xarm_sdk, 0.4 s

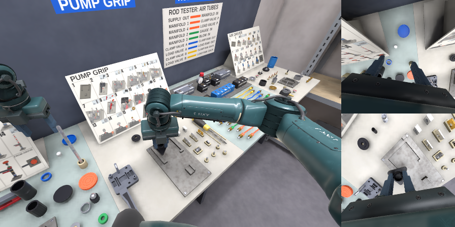R 460 -67 94, 15 -2 -99, -8 -100 0, 25. L 559 317 158, 7 1 -100, 0 -100 -1, 72. Base. Camera 112 -20 537, 74 -18 -65, -23 -97 0
right.set_servo_cartesian([460.4, -66.7, 94.3, 179.8, -8.5, -4.8])
right.set_gripper_position(190)
left.set_servo_cartesian([558.7, 316.9, 158.4, -179.3, -4.1, 0.0])
left.set_gripper_position(556)
base.move(0.0, 0.0, 0.0)

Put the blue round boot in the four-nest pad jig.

right.set_servo_cartesian([415.3, -154.4, 98.7, 179.7, -8.0, -14.2])
right.set_gripper_position(111)
left.set_servo_cartesian([632.8, 310.4, 122.4, -179.6, -8.7, 9.2])
base.move(-0.1, 0.2, 0.0)
